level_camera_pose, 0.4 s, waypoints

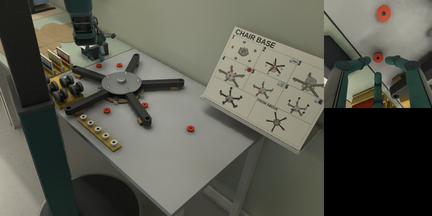R -313 803 1450, 0 100 0, -30 0 -96, 39, tips 0 -28 153, 24 14 152, -25 14 152. Base. Camera 1640, 2 61 79, 100 -4 0
R422701612500600500470500404039t500500500i500500500m500500500 B500500500

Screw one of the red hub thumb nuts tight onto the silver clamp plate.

R422711612500600500476500403040
